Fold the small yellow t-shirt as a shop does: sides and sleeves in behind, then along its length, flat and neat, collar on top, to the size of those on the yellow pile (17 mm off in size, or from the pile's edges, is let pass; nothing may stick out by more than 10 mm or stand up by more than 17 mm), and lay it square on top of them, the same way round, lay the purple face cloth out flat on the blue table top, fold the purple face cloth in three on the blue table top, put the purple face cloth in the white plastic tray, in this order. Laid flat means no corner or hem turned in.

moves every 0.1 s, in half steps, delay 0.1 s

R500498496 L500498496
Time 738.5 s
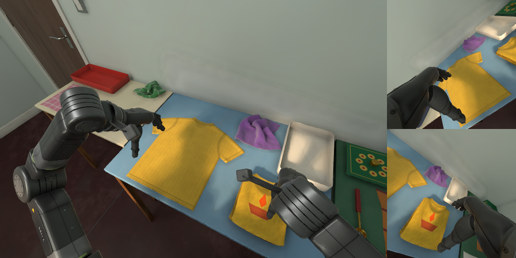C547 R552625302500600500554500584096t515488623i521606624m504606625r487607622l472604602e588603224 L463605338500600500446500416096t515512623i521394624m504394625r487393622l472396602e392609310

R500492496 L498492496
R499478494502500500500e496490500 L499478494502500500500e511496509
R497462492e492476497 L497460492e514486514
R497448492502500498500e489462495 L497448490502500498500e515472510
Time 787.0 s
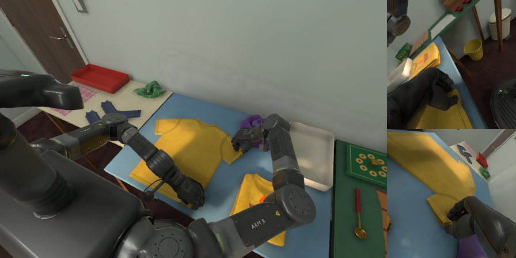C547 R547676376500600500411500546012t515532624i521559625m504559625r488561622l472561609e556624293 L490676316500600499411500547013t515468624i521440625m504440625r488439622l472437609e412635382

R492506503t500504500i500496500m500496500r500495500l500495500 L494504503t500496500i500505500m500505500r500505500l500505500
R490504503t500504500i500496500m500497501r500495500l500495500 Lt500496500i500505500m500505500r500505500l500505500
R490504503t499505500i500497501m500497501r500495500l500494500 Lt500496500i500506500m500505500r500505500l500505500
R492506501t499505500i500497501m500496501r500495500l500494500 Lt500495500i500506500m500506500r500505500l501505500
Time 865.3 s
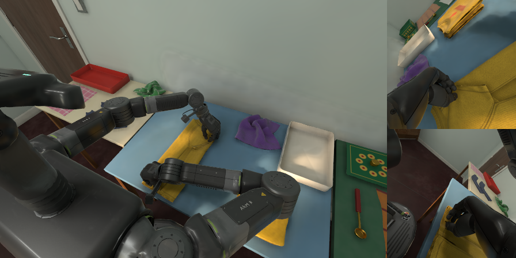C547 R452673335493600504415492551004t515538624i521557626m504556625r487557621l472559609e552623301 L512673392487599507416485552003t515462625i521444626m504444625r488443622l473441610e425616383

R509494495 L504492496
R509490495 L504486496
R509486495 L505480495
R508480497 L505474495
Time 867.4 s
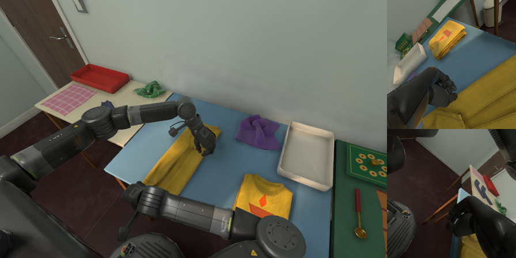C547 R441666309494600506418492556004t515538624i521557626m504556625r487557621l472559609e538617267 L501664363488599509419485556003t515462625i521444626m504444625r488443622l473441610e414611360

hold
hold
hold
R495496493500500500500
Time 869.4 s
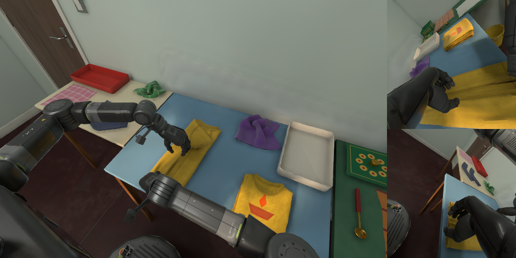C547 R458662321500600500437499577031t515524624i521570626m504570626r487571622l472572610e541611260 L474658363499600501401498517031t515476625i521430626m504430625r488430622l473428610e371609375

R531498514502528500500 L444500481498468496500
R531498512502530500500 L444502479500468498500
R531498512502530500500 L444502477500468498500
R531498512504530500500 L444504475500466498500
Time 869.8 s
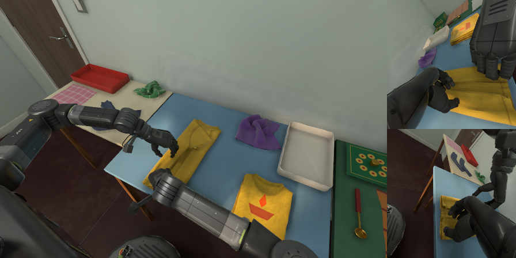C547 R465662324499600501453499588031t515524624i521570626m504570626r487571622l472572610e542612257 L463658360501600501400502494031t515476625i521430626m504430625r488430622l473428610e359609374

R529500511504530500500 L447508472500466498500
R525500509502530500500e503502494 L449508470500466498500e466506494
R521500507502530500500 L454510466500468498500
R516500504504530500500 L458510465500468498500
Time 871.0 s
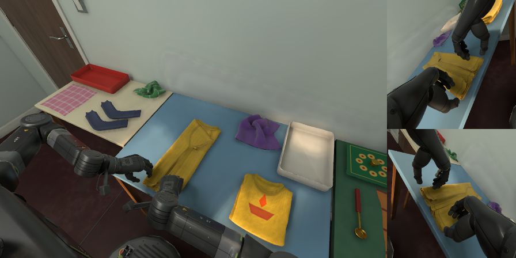C547 R471668323500599510499490599031t515524624i521570626m504570626r487571622l472572610e540622254 L442668340509599505411510455031t515476625i521430626m504430625r488430622l473428610e349621370

hold
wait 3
L502500500
hold
L500498498
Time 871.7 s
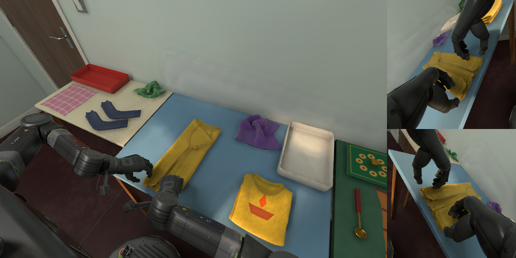C547 R471668323500600510499490600031t515524624i521570626m504570626r487571622l472572610e540622254 L442668341509600505411510455031t515476625i521430626m504430625r488430622l473428610e349621370

L498498498
hold
R498502498 L500504498
R498512498 L500512496500500498500
R496520498502498498500 L500518496e500508498
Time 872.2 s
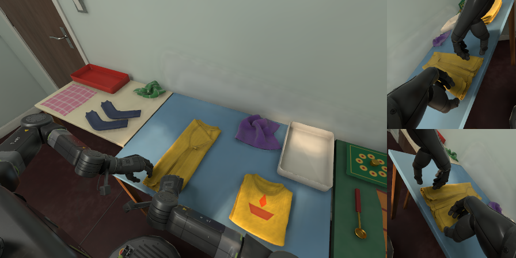C547 R471668323500600510499490600031t515524624i521570626m504570626r487571622l472572610e540622254 L442668341509600505411510455031t515476625i521430626m504430625r488430622l473428610e349622370

R496522496 L500522496500500498500
R496516498 L500516496
R498508498 L500508496
hold
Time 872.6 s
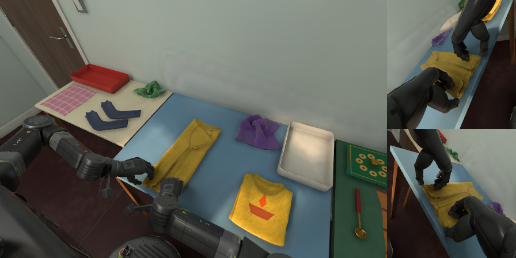C547 R470672323500599511498489599031t515524624i521570626m504570626r487571622l472572610e540625254 L443672340510599505411511455031t515476625i521430626m504430625r488430622l473428610e349624370

hold
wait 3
R502498500
hold
hold
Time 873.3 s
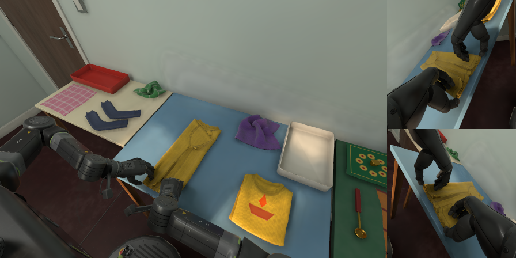C547 R470672323500599511498489599031t515524624i521570626m504570626r487571622l472572610e540625253 L443672340510599505411511455031t515476625i521430626m504430625r488430622l473428610e349624370

hold
L500500500
R498502498 L500502500
R498504500 L500504500
R498506500 L500504498
R500504500 L500504498
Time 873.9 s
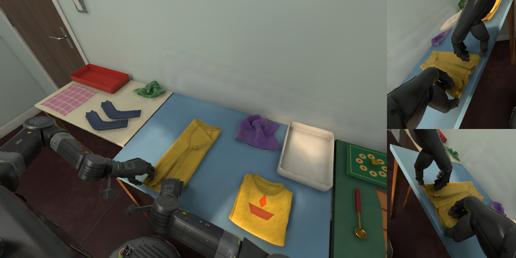C547 R470673323500599511498489599031t515524624i521570626m504570626r487571622l472572610e540625253 L443673340510599505411511455031t515476625i521430626m504430625r488430622l473428610e349624369

R500504498 L500504500
R500504500 L500504500
R500504500 L498504500
R498504500 L498504498
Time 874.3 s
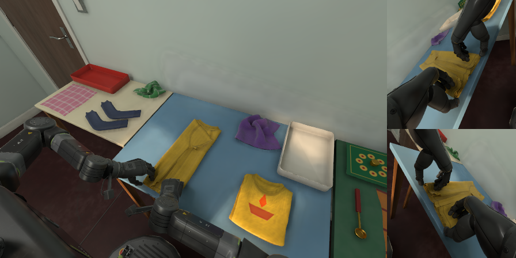C547 R470674323500599511498489599031t515524624i521570626m504570626r487571622l472572610e539626253 L443674340510599505411511455031t515476625i521430626m504430625r488430622l473428610e349625369

R500504500 L500504498
R500506500 L500504498
R500504500 L500504500
R498504498 L500504500
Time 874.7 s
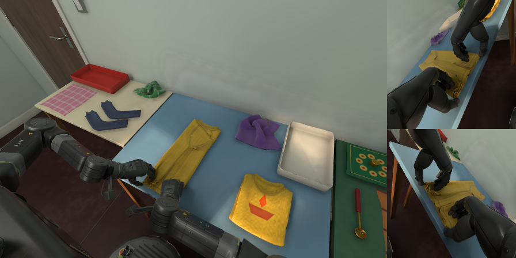C547 R470675323500599511498489599030t515524624i521570626m504570625r487571622l472572610e539626253 L443675340510599505411511455031t515476625i521430626m504430625r488430622l473428610e349626369

hold
R500504500t500499501
hold
Rt500498501
R500504500502500500500t500502500i500497500m500497500r500497500l500497500 Lt500496500i500503500m500502501r500503500l500502500
R500504502504500500500t500505500i500495500m500495500r500495500l500495500 L502504502502500496500t500494500i500506500m500505500r500505500l500505500
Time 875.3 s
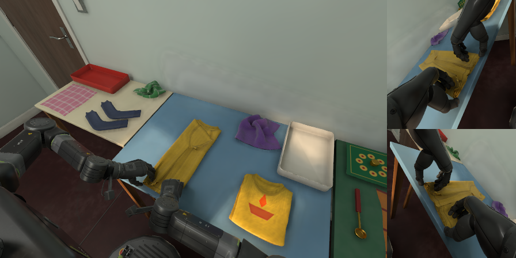C547 R470675323500599511498489599030t515525624i521569626m504569625r487570622l472572610e539627253 L443675340510599505411511455030t515476625i521431626m504430625r488430622l473429610e349626369

R501504506508500501500i500494500m500495500r500495500 L506504503503500492500r500505500
R501504508510500499500t501505500i500494500m500494500r500495500l500495500 L506504503503500492500t500494500i500506500m500506500r500506500l500505500
R501502508510500499500t501505500i500494500m500494500r500495500l500494500 L505504505503498492500t500495500i500506500m500505500r500506500l500506500
R501504508510500501500i500494500m500494500r500495500l500494500 L507502505505498493500t500496500i500506500m500505500r500506500l500506500
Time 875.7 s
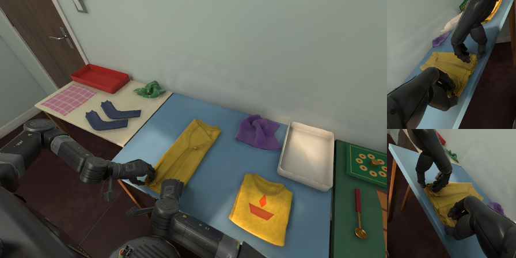C547 R470675325500599516497484599017t515530624i521562626m504562626r487563622l472565610e539628252 L444675340514599507412516455017t515469625i521438626m504437626r487438622l472435610e348627368

R501504508510500501500t500504500i500494500m500494500r500495500l500494500 L507502505505500491500t500495500i500506500m500506500r500506500l500506499
R501502508510502499500t500504500i500494500m500494500r500495500l500494500 L507502505505500491500t500495500i500506500m500505500r500506500l500506499
R501502508508502499500t500504500i500494500m500494500r500495500l500494500 L505502505503500490500t500495500i500507500m500505500r500506500l500506500
R499502506506500501500t500504500i500493499m500494499r500495500l501494500 L506504503503500492500t500495500i500507500m500506500r500506500
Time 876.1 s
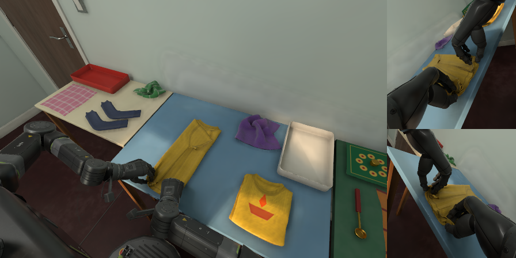C547 R470675326500597522498478597006t515535624i521555626m504555626r487557622l472557610e539630250 L446675341520597510413523456005t515464625i521445626m504443626r487445622l472443609e347629367

R502502504506500501500t500505500i500493499m500494499r500495500l501494500 L504504502t500494500i500508499m500506500r500506499l500505500
R502504502t500506500i500493499m500494500r500495500l500494499 L502502500502500498500t500494500i500507498m500506500r500506499l500506500
Rt500505499m500494499r500495500l500495499 Lt500498499m500507499
Rt500509497i499494498m501497498r500494500 Lt500492498i499504499m500503499r500503500l501503500
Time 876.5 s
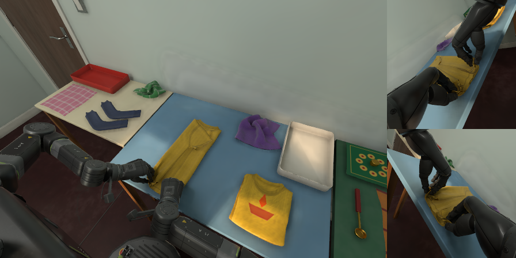C547 R470675327500597525498475597002t515535626i522552626m503551627r487551622l472550609e539630249 L446675341523597511414525456000t515463626i522448626m504448627r487452621l472450610e346629367

Rt501517494i498490496m501494496r500496500 L500506502t501484495i498509497m500505497
R500504500t502524491i498486494m501493496 Lt502476491i498512495m501506496
Rt502525491 L500504502t503474490i498514495m501507496
hold
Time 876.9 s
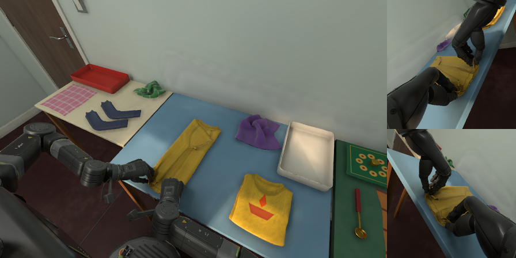C547 R470675327500597525498475597000t515536625i522551626m504552626r487547622l472549609e539630249 L446675341523597511414525456000t515462625i521448626m504448626r487453622l473451609e346630367

Lt503475490
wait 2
R509488505498500500500i498486494 L499490510500500504500
R517474508494500499500 L500474518497500506500
R521462512494500499500 L503464523497500506500
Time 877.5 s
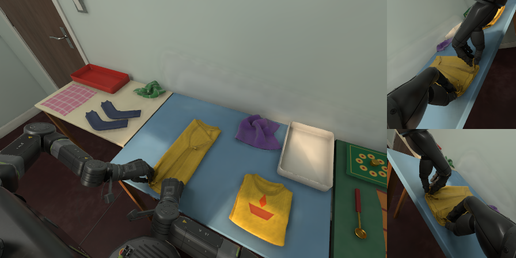C547 R471674327500597524498476597000t515537625i522551626m504552627r487547622l472549609e539628249 L446674343521597511413524456000t513463625i519449626m504449626r487453622l473451609e346627368

R516462514494500499500 L508464521497500506500
R516462518494500499500 L510464521497498506500
R516466520494500501500 L512464521497500506500
R516466522494500501500 L511464523497500506500
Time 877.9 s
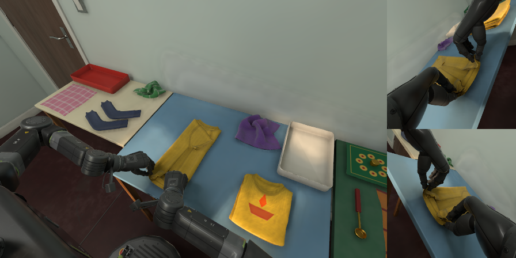C547 R475667331500598520498480598000t516537625i523551626m504552627r487547622l472549609e541622252 L448667347517598509413519455000t513463625i519449626m504449626r487453622l473451609e348621370

R516466522494500499500 L513466524497500506500
R516466522494500499500e504464519 L515468524497500506500e513466510
R517466524494500499500 L515468524
R517468526494500499500 L515468526497500506500
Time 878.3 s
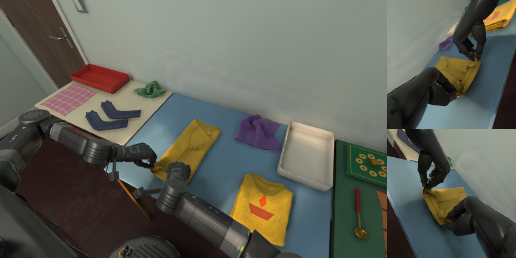C547 R478660335500599515498485599000t516537625i523551626m504552627r487547622l472549609e542615255 L451661352513599507412515455000t513463625i519449626m504449626r487453622l473451609e351615372

R519470528494500499500 L517468528497500506500
R519470530494500499500 L519470530497500506500
R519472528494500501500 L519472528498500504500
R512482518 L510482517
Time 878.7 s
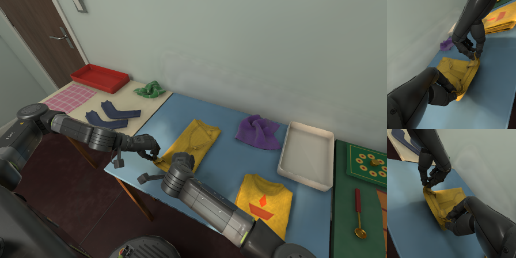C547 R482655341500599511498489599000t516537625i523551626m504552627r487547622l472549609e542611258 L454655358510599505411511455000t513463625i519449626m504449626r487453622l473451609e354610373

L503490506
R498496498
hold
hold
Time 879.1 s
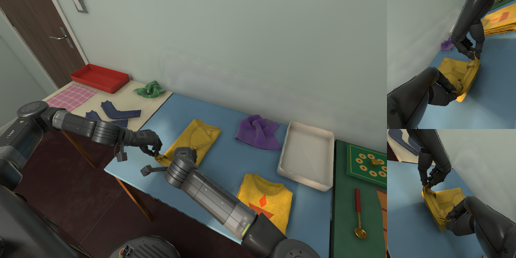C547 R483653343499600510498490600000t516537625i523551626m504552627r487547622l472549609e542610259 L455653360509599504411510455000t513463625i519449626m504449626r487453622l473451609e354610373

hold
hold
R509472513 L509472513500500502500
R517446526498500500500 L517446526500500504500
R522432535496500500500 L522432535500500504500
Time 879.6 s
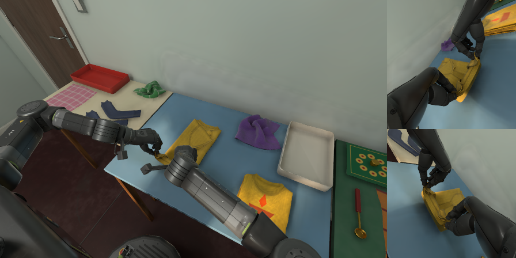C547 R485648345500600509498491600000t516537625i523551626m504552627r487547622l472549609e541608260 L457648362508600504411509455000t513463625i519449626m504449626r487453622l473451609e356607374

R520442533494500499500 L523442531500500504500e524460505
R520446533 L522446533500500504500
R520452533496500500500 L522452533498500504500
R522458533 L520456533498500504500
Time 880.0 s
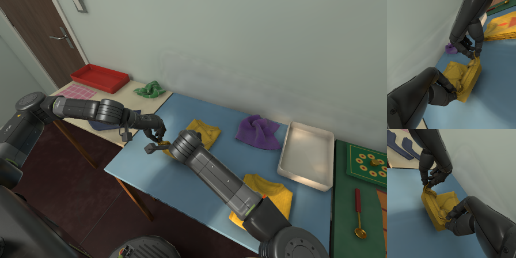C547 R489638352500600506498494600000t516537625i523551626m504552627r487547622l472549609e540602264 L461638369505600503411506455000t513463625i519449626m504449626r487453622l473451609e360600375

R522462533496500500500 L520462533500500504500
R522468533e491476521 L522468533
R522472533496502498500 L522474533500500504500
R520478533 L520478533
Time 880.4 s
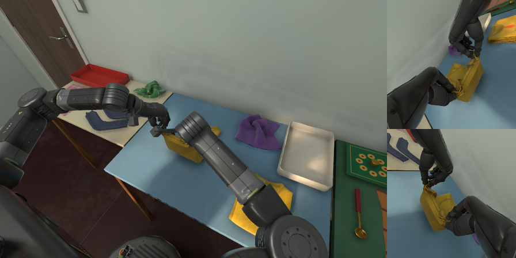C547 R494632359500600503498497600000t516537625i523551626m504552627r487547622l472549609e539597269 L466632376502600502411503455000t513463625i519449626m504449626r487453622l473451609e365597375

R520482533498500500500 L520480533500500504500
R521490531496500500500 L520488533
R522492533 L522492533498500504500
R520498533498500500500 L522500533e524494499
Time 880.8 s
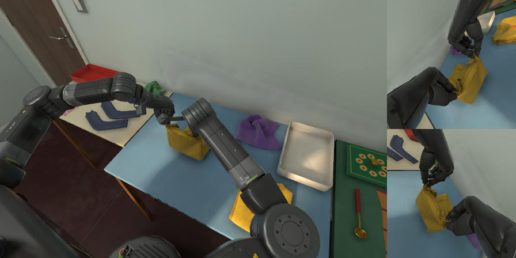C547 R498629366501600501499499600000t516537625i523551626m504552627r487547622l472549609e536596273 L470629383500600501411500455000t513463625i519449626m504449626r487453622l473451609e371596375

R520506533498500500500 L520508533
R521518531 L520516533500500502500
R520524533498500500500 L520524533
R520534533498500500500 L522532533500500502500
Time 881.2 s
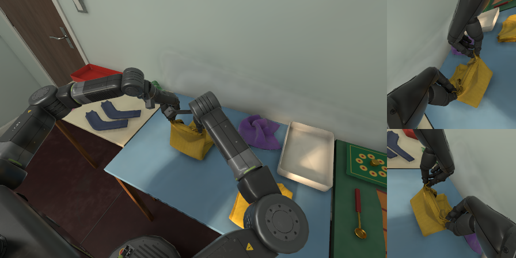C547 R503632373500600499498501600000t516537625i523551626m504552627r487547622l472549609e534598278 L474632390498600499411498455000t513463625i519449626m504449626r487453622l473451609e376596375

R520538533496500500500 L520538533500498502500
R520542533 L521544531
R520542533 L521542531500500502500
R520542533498500500500 L520542533
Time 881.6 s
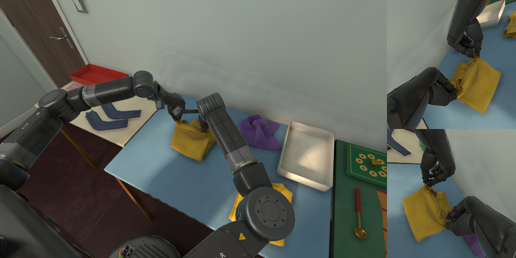C547 R507641380500600497498503600000t516537625i523551626m504552627r487547622l472549609e531602283 L479641397496600498411496455000t513463625i519449626m504449626r487453622l473451609e381601374

R521540531e478514530 L520540533500500502500
R521538531e478510530 L520538533500500502500
R521534531500500498500 L521536531500500502500
R521536531498500498500 L519536530
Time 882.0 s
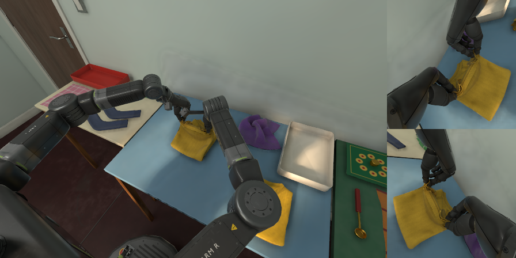C547 R512649386500600495498505600000t516537625i523551626m504552627r487547622l472549609e527604288 L483649404495600498411494455000t513463625i519449626m504449626r487453622l473451609e389604373

R519534530 L519534530
R519534530498502500500 L518532532500500500500
R519534530 L521534531500500502500
R518534532 L521534531
